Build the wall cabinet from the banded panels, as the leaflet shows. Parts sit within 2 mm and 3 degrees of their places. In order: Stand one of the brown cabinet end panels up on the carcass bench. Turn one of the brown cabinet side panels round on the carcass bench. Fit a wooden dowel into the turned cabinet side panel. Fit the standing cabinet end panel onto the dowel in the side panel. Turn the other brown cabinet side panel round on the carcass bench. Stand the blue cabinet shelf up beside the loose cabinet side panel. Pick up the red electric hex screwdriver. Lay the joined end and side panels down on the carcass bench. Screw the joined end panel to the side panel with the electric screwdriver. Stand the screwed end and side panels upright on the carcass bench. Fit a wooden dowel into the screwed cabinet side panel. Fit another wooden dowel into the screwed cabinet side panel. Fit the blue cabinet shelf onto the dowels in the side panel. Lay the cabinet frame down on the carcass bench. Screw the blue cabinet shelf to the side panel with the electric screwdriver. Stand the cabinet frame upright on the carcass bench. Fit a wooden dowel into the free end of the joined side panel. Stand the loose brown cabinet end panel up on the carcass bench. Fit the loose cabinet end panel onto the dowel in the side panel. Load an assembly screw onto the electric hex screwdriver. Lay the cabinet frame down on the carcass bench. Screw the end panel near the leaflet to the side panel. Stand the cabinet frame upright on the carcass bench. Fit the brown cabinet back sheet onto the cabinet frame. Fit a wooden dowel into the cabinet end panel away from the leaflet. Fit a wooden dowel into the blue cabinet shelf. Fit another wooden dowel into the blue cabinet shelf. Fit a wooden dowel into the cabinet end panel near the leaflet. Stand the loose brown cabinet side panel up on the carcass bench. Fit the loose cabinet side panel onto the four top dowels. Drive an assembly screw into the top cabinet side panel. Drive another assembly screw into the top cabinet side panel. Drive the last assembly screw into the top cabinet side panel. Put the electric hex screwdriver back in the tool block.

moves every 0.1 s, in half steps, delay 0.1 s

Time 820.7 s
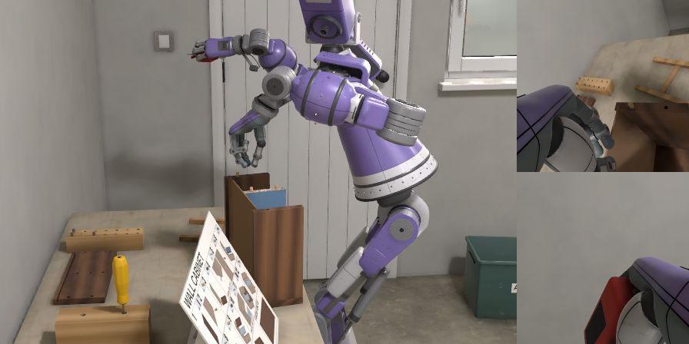C517 R453586862449534579414483452033t496521621i521565624m504574626r484567622e547612873 L492623664506599491584490446011t515465623i524439625m506440625r490460566e576593636

B518529450
B516526456
B513521464
B508514476
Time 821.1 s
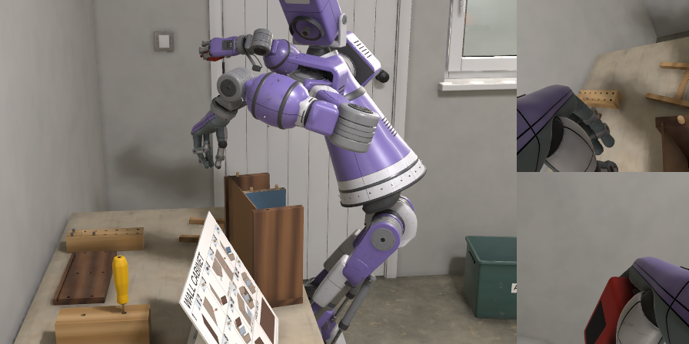C517 R459586867461534586408484465033t496521621i521565624m504574626r484567622e555612865 L469624666505599490575490435015t515468624i524438626m506438625r490460566e549593626

B503506489
hold
hold
L500500500
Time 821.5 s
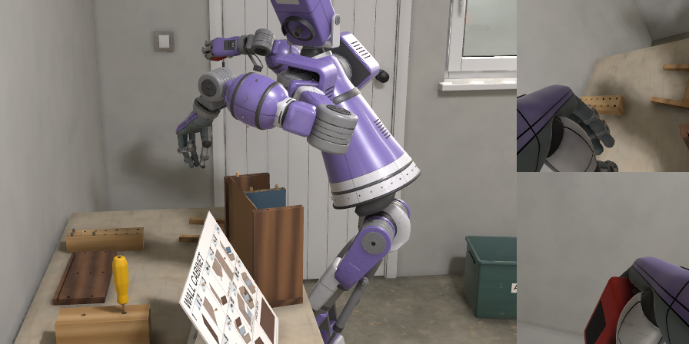C517 R462586869466534587406484469033t496521621i521565624m504574626r484567622e557612862 L462624668504599490572490431015t515468624i524438626m506438625r490460566e540593624

hold
hold
hold
hold
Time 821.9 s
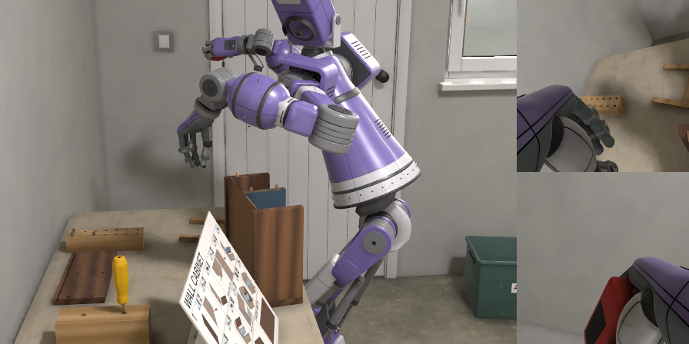C517 R462586869465534587406484469033t496521621i521565624m504574626r484567622e557612862 L462624668504599490572490431015t515469624i524438626m506438625r490460566e540593624

L483508507
L463520516501500502500
L442530526503498500500
L427538532504498502500e421494492
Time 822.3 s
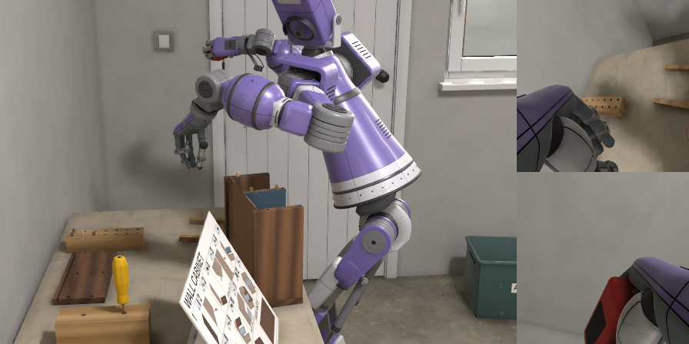C517 R462586869465534587406483469033t496521621i521565624m504574626r484567622e557612862 L458626669504599490572491431015t515469624i524438626m506438625r490460566e536592623

L418542536504498502500e415496494
L416542537502498503500e414492499
L417544539503498505500
L414542538503498505500
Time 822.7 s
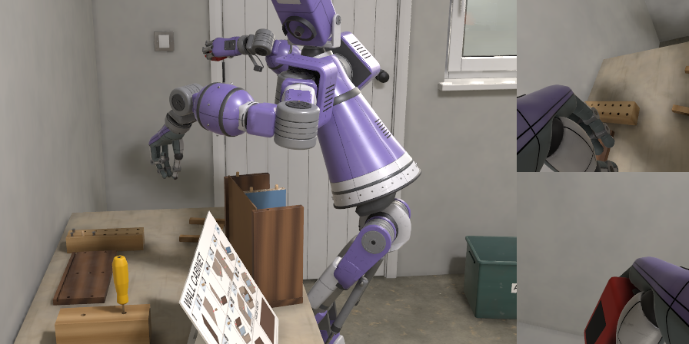C517 R462587869465534587406484469033t496521621i521565624m504574626r484567622e557612862 L441635677503600493573493432015t515468624i524438626m506438625r490460566e517590622

L413542537503498505500
L414546538504496502500
L414544538504496502500
L414542538503498505500
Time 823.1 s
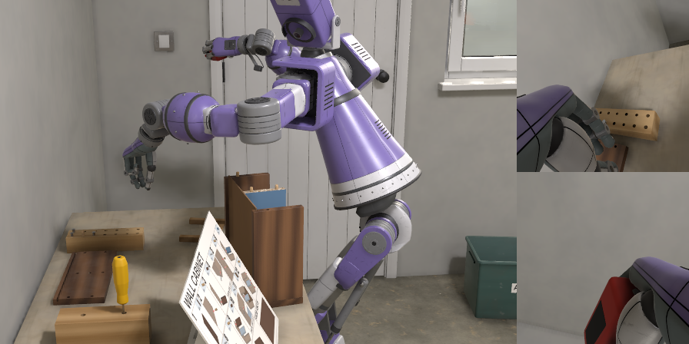C517 R462586869465534587406483469033t496521621i521565624m504574626r484567622e556613862 L422645686502600496575496434015t515468624i524438626m506438625r490460566e497588626

L414544538503498505500e417498541
L413544537503498505500e418498548
L413544537503498505500e421502555
L413544537503498505500e425510560
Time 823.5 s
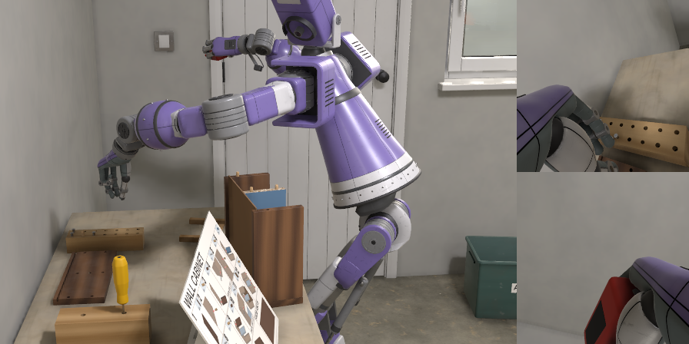C517 R462586869465534587406483469033t496521621i521565624m504574626r484567622e557612862 L403654694500600498575499434015t515468624i524438626m506438625r490460566e479588636

L414544538504496502500e430514567
L416544537504496502500
L427552532503498505500
L446560521
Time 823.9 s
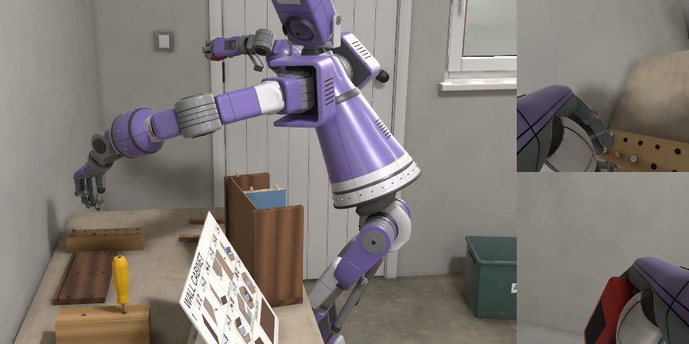C517 R462586869465534587406484469033t496521621i521565624m504574626r484567622e557612862 L384664703499600501577501436015t515468624i524438626m506438625r490460566e463591650

L471554511
Rt515548480r502495499 L490540502
L497522500
hold
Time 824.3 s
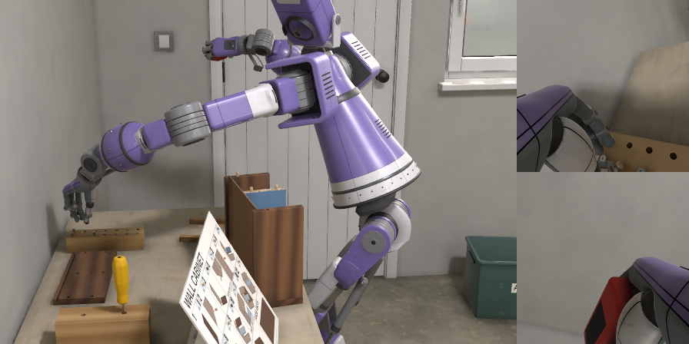C517 R462586869465534587406484469033t496521621i521565624m504574626r484567622e557612862 L377675706498600502577503436015t515468624i524438626m506438625r490460566e457599660

hold
L500512500
L500524500
L500526500
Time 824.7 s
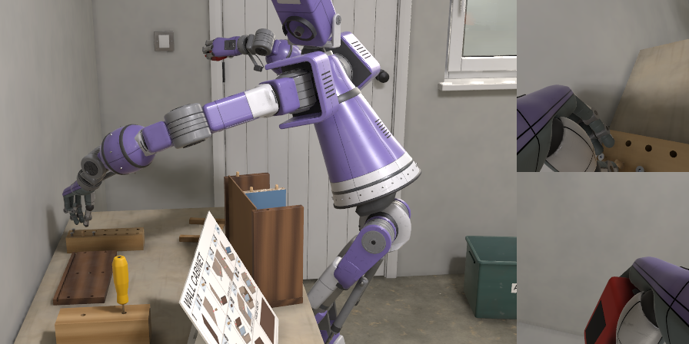C517 R462586869465534587406483469033t496521621i521565624m503574626r484567622e557612862 L377677706497600502577503436015t515468624i524438626m506438625r490460566e457600660

L500522500
L500520500
L500516500
L500510500
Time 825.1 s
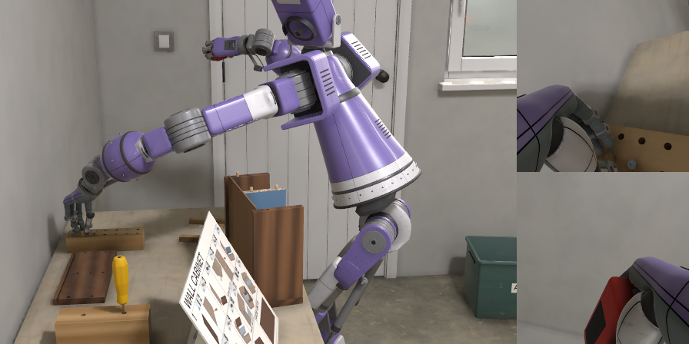C517 R462586869465534587406484469033t496521621i521565624m503574626r484567622e557612862 L377683706497600502577503436015t515468624i524438626m506438625r490460566e456603662

hold
hold
hold
Lt500495500i500506500m500504500
hold
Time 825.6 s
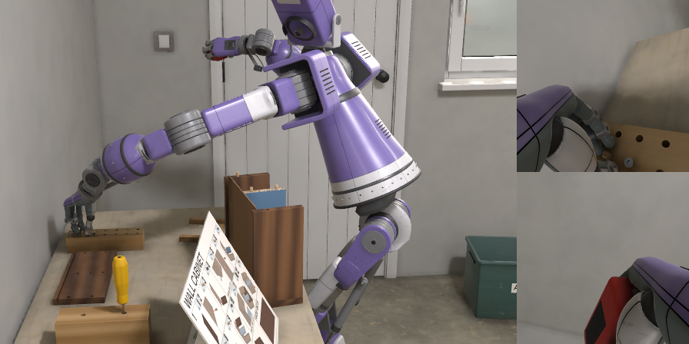C517 R462586869465534587406483469033t496521621i521565624m503574626r484567622e557612862 L377684706497600502577503436015t515468624i524439626m506439625r490460566e456604662

Lt500495500i500506500m500505500
Lt500496500i500506500m500505500
Lt500496500i500506499m500505500
Lt500496500i500504499m500505500
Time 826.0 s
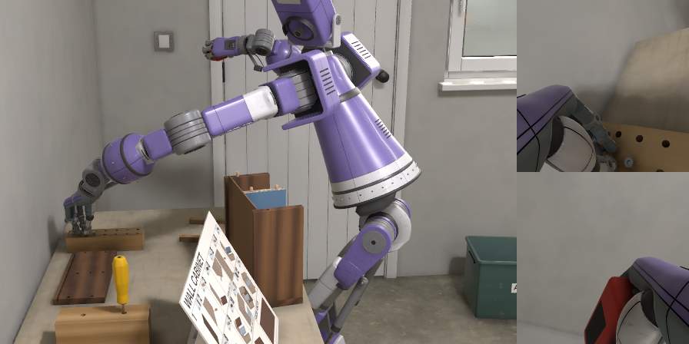C517 R462586869465534587406484469033t496521621i521565624m503574626r484567622e557612862 L377684706497600502577503436002t515462624i524446626m506445625r490460566e456604662

Lt500498499m500501499
Lt500496498r500500498
Lt500494498i499502499m500503498r500500497
Li499503500r500500497
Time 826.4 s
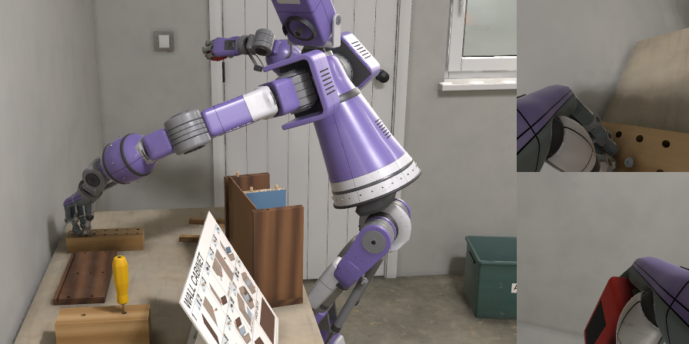C517 R462586869465534587406484469033t496521621i521565624m503574626r484567622e557612862 L377684706497600502577503436000t515461624i524448625m507445625r490460565e456604662

Lt500496499r500499498
hold
hold
L500494500
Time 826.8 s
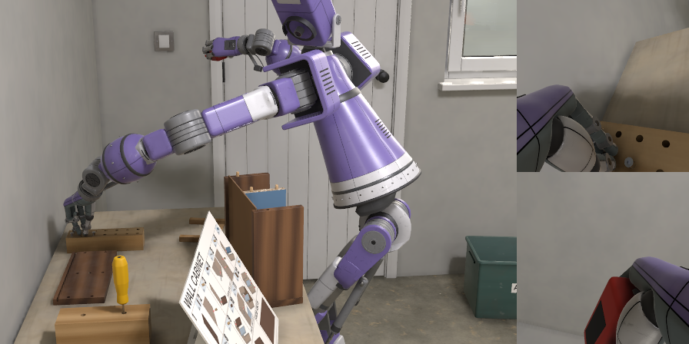C517 R462586869465534587406484469033t496521621i521565624m503574626r484567622e557612862 L377684706497600502577503436000t515461624i524450626m507446625r490459562e456604662

L500486500
L500482500
L500482500
L502484499
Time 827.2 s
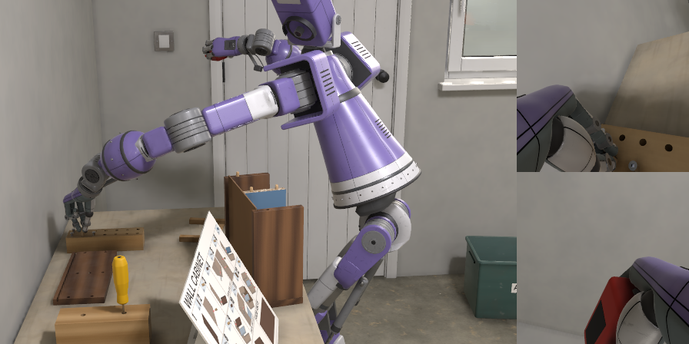C517 R462586869465534587406483469033t496521621i521565624m503574626r484567622e557612862 L377681706497600502577503436000t515461624i524450626m507446625r490459562e457602662

L502486499e499486496
Le499488498
hold
hold
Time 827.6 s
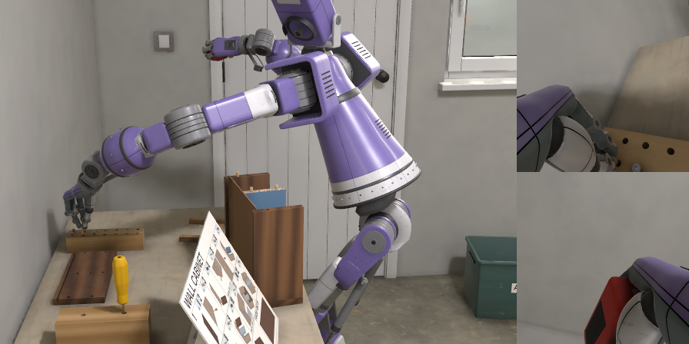C517 R462587869465534587406484469033t496521621i521565624m503574626r484567622e557612862 L377679706497600502577503436000t515461624i524450626m507446625r490459562e457600661

hold
L499478498
L503456498
L519436492500502500500
L537426484502504499500
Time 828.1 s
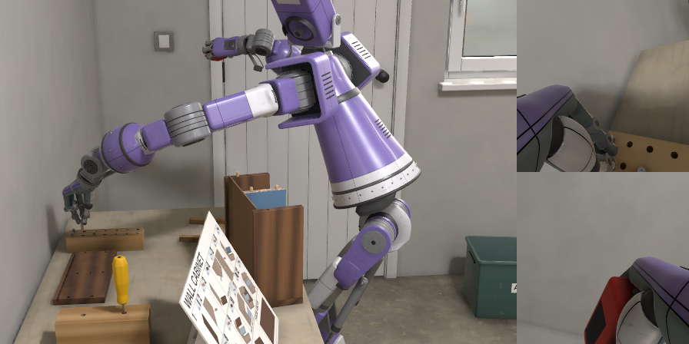C517 R462586869465534587406484469033t496521621i521565624m503574626r484567622e557612862 L377674706497600502577503436000t515461624i524450626m507446625r490459562e457598659

L548420478502506499500
L552422476500508500500
L552424476500508500500
L548432478502506499500
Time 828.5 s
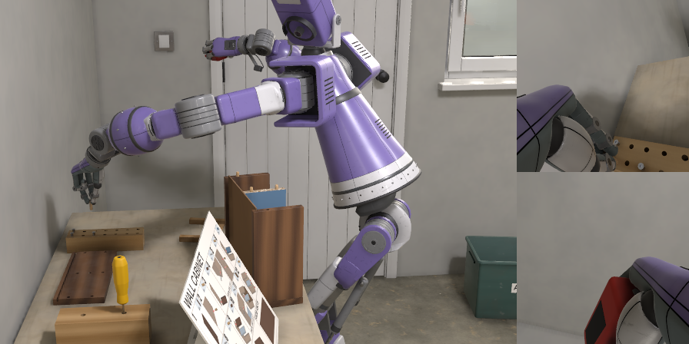C517 R462586869465534587406483469033t496521621i521565624m503574626r484567622e557612862 L387657702497600502574504433000t515461624i524450626m507446625r490459562e466590647

L537450484500504497500
L524468488499504498500
L511484495
hold
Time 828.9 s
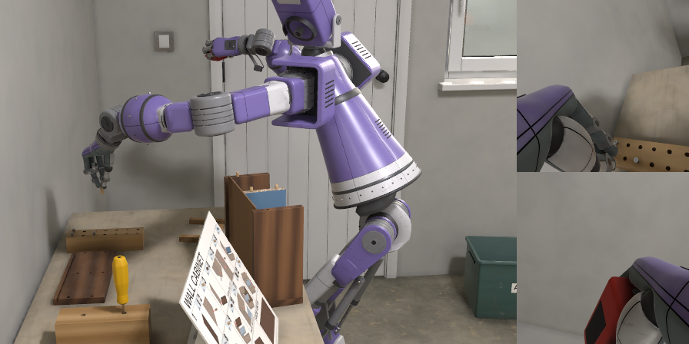C517 R462586869465534587406483469033t496521621i521565624m503574626r484567622e557612862 L395646698497600502572504430000t515461624i524450626m507446625r490459562e474588639

hold
B499500501
B492503507
Lt501495499i500501500m499503499r500500499 B480507518
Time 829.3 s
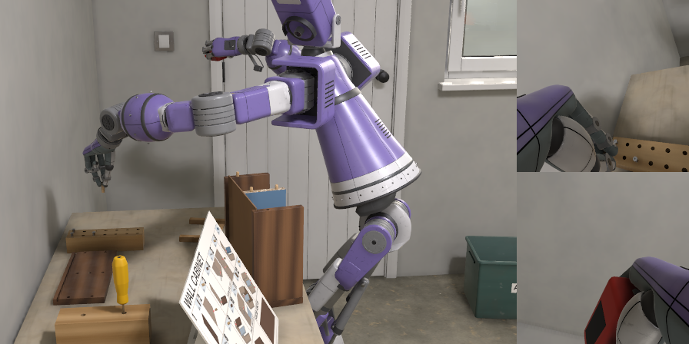C517 R462587869465534587406484469033t496521621i521565624m503574626r484567622e557612862 L395646697498600502572503430000t515461624i524450626m507446625r490459562e474587639

L504498495 B466512530
B455516540
Lt500496499i499503499m500502499 B448519546
B445520548
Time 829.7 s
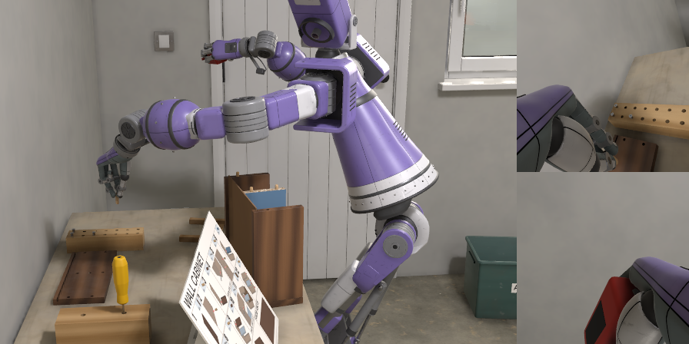C517 R462587847457534583410484460033t496521621i521565624m503574626r484567622e557612852 L413646670497600502578503438000t515460624i524449626m506447625r490459561e493587623

B449518546
B456515540
L498500505500500500500 B464513532
B477508520
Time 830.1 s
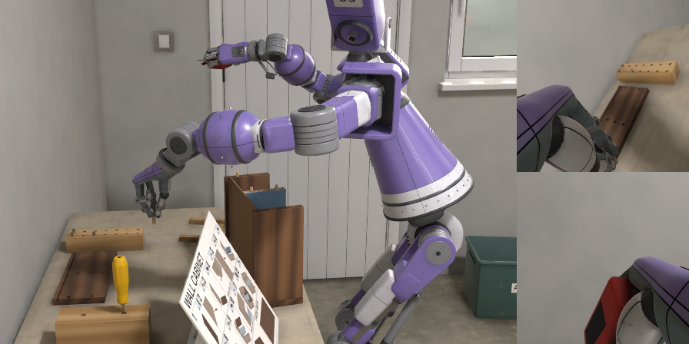C517 R466586818446534577416484448033t496521621i521565624m503574626r484567622e559612835 L441645636497600502586504449000t515461624i524450626m506447625r490459561e527587599

B491503509
hold
hold
hold
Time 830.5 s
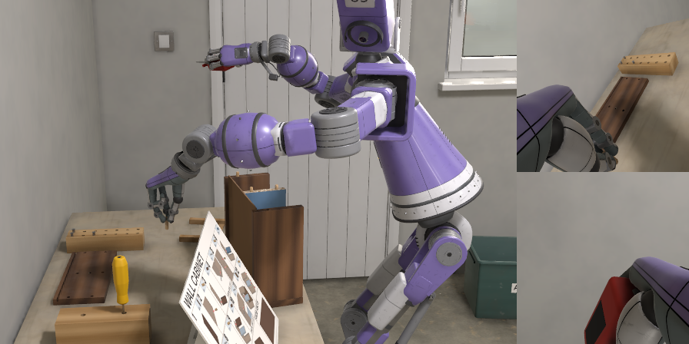C517 R466587813444534575417484446033t496521621i521565624m503574626r484567622e560612831 L446645630497600502587504451000t515461624i524450626m506447625r490459561e538587593

hold
hold
hold
hold
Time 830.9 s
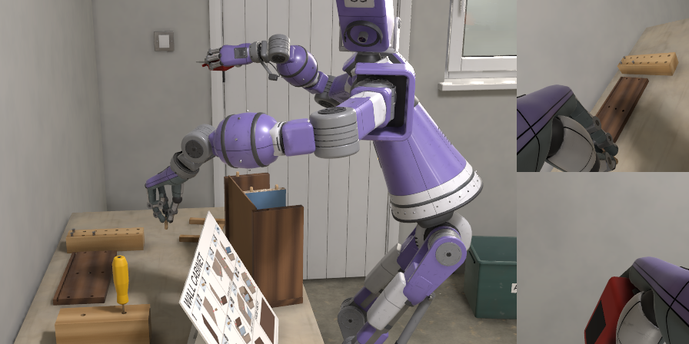C517 R466586813444534575417483446033t496521621i521565624m503574626r484567622e560612831 L446645630497600502587504451000t515461624i524450626m506447625r490459561e537587594

L516488498500502500500
L537476495500504500500
L558462489500508500500
L571452489500510500500
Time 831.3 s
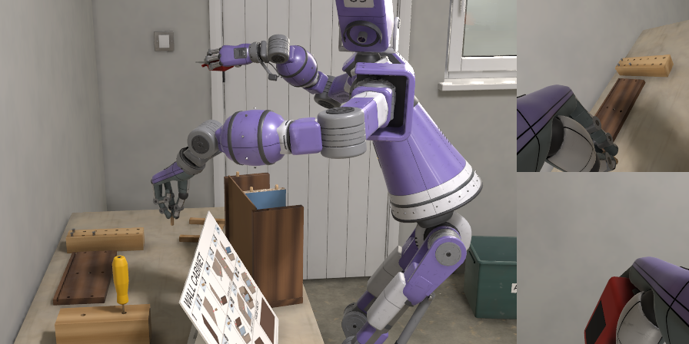C517 R466586813444534575417483446033t496521621i521565624m503574626r484567622e560612831 L451642629497600502586504449000t515461624i524450626m506447625r490459561e541587592

L581446488500512500500
L583444489501512497500
L583444489501512497500
L583444489499512498500
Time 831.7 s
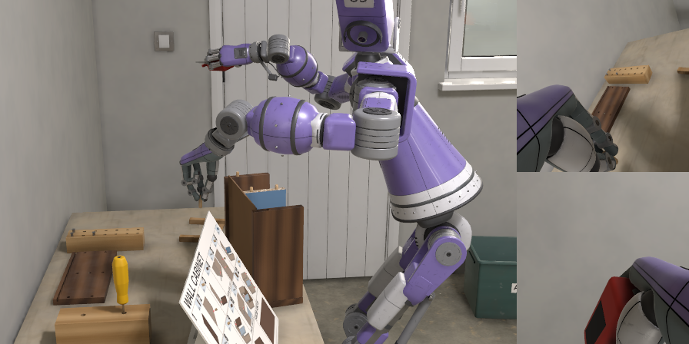C517 R466586813444534575417483446033t496521621i521565624m503574626r484567622e560612831 L469630627497600502581504442000t515461624i524450626m506447625r490459561e557587588

L589450487499512498500e573514497
L593458487501512497500e577518502
L595472486502512499500e581520506
L594488485501512497500e579522512
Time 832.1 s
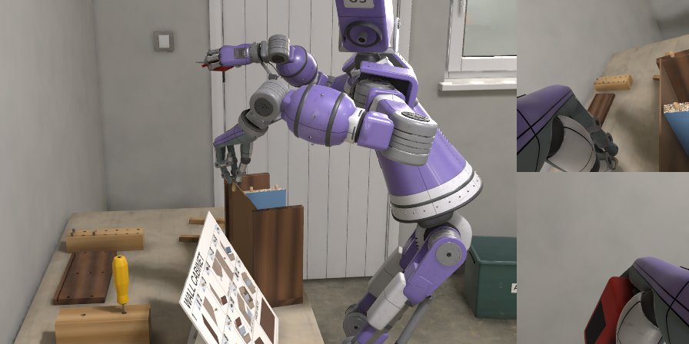C517 R466587813444534575417484446033t496521621i521565624m503574626r484567622e559612831 L488620624497600502576504435000t515461624i524450626m506447625r490459561e574589587

L580514486501512497500
L558538489501508497500
L532542495501504497500
L510536498
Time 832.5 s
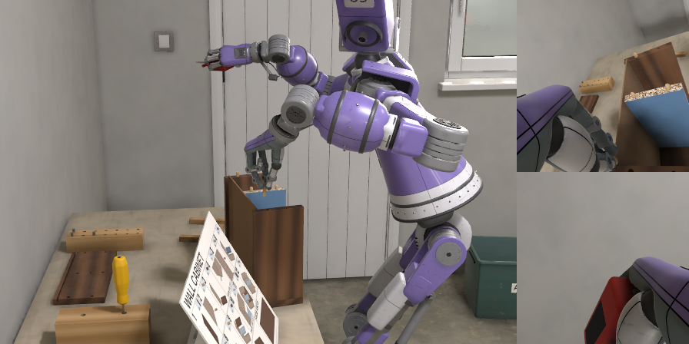C517 R466586813444534575417483446033t496521621i521565624m503574626r484567622e560612831 L504624622497600503572504430000t515461624i524450626m506447625r490459561e590593591

L500522500
hold
hold
hold
hold
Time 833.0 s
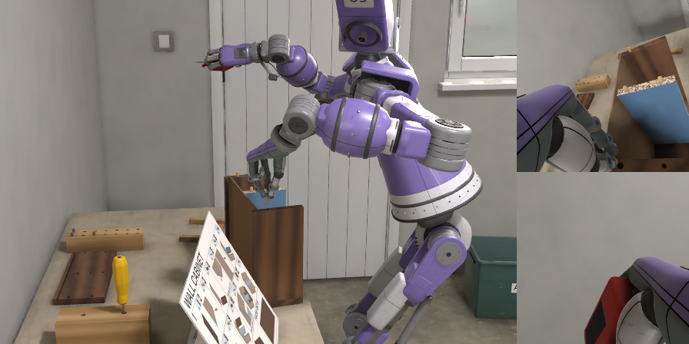C517 R466586813444534575417484446033t496521621i521565624m503574626r484567622e560612831 L504628622498600503571503430000t515461624i524450626m506447625r490459561e592594591

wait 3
L496504501498500494500
L494510502496500489500
L496512501494500489500
L498510501495502491500
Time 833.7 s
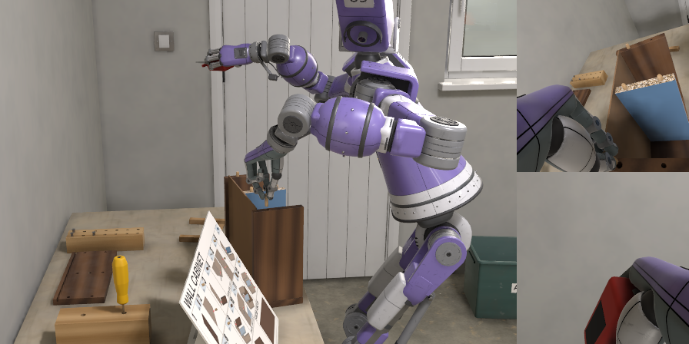C517 R466586813444534575417484446033t496521621i521565624m503574626r484567622e560612831 L504629622503600501571498430000t515461624i524450626m506447625r490459561e589592590

L500510500498502494500
L500510500
hold
L502502499
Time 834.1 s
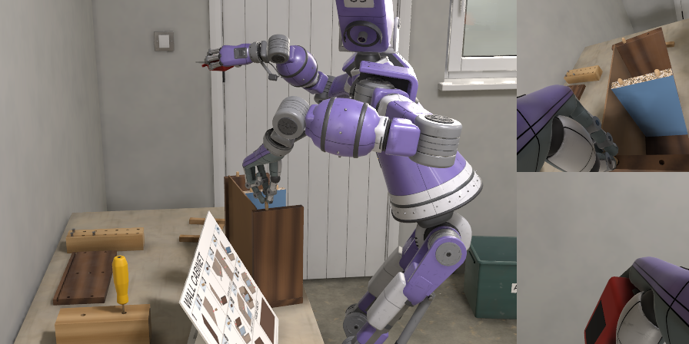C517 R466586813444534575417484446033t496521621i521565624m503574626r484567622e560612831 L504631622507600499571495429000t515461625i524450626m506447625r490459561e587591590

hold
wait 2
L500502500
L500504500
L499506498
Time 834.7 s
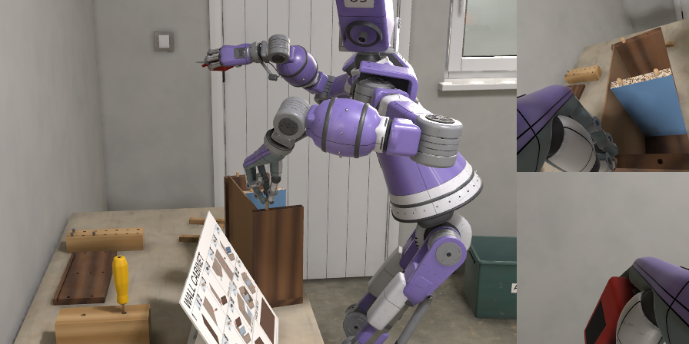C517 R466586813444534575417483446033t496521621i521565624m503574626r484567622e560612831 L504631622506600499571495429000t515461625i524450626m506447625r490459561e587591590

L499506498
L500506500500498500500
L500504500
hold
